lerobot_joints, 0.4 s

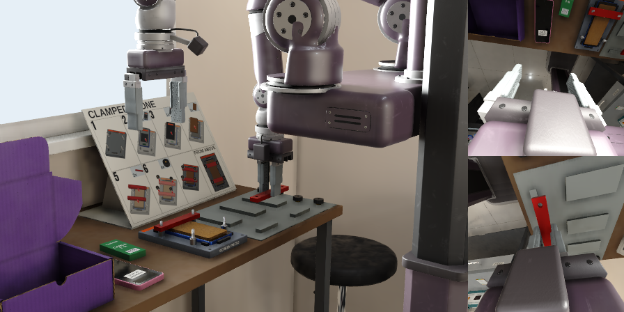R joints -12 56 17 113 6 -6 -86, 354 -127 84, 0 -1 -100, 100 5 0, 21. L joints 18 -2 35 121 0 26 -18, 311 270 303, 0 0 -100, 0 -100 0, 94. Torso joints 860. Base. Camera -544 1087 497, 62 -75 -22, -77 -64 0
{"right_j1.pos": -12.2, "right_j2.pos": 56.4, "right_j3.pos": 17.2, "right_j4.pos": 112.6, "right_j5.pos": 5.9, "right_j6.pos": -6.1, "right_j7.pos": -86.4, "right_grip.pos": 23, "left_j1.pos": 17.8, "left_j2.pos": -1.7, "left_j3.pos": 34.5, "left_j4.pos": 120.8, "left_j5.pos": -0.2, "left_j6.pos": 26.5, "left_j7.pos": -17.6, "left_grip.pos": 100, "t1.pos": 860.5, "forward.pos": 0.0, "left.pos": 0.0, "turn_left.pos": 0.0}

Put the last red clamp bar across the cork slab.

{"right_j1.pos": -22.3, "right_j2.pos": 57.8, "right_j3.pos": 15.4, "right_j4.pos": 108.5, "right_j5.pos": 4.6, "right_j6.pos": -1.7, "right_j7.pos": -75.0, "right_grip.pos": 12, "left_j1.pos": 17.9, "left_j2.pos": -1.7, "left_j3.pos": 34.6, "left_j4.pos": 120.8, "left_j5.pos": 0.0, "left_j6.pos": 26.5, "left_j7.pos": -17.9, "left_grip.pos": 100, "t1.pos": 860.5, "forward.pos": 0.1, "left.pos": 0.0, "turn_left.pos": 0.0}
